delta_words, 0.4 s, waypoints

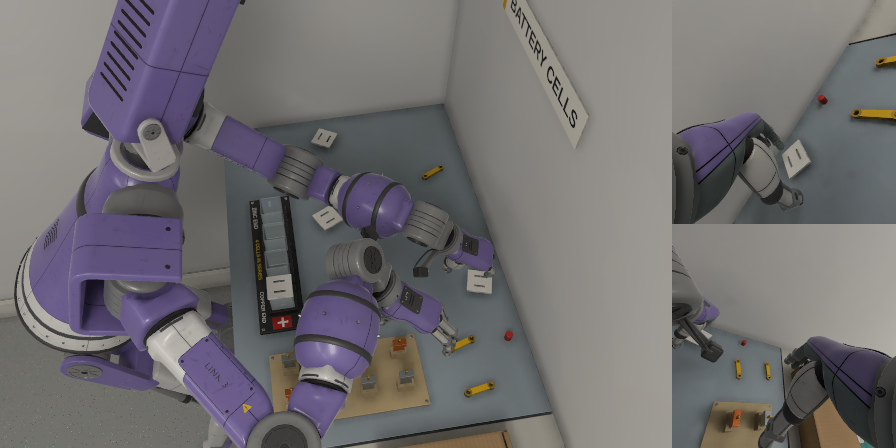R 101 990 475, -1 100 0, 96 1 -28, 96, tips 15 -12 123, 21 106 124, 4 106 125, -13 107 122. L 233 1121 667, 3 97 24, -99 -1 16, 44, tips 15 -7 124, 15 -87 126, 6 -44 74, -10 -40 66. Base. Camera 1179, -3 82 58, 100 4 0

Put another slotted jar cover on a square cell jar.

R right 1 down 11 tipright 1 L right 2 down 9 tipright 1 close 1t500500500i500500500m500500499r500500499
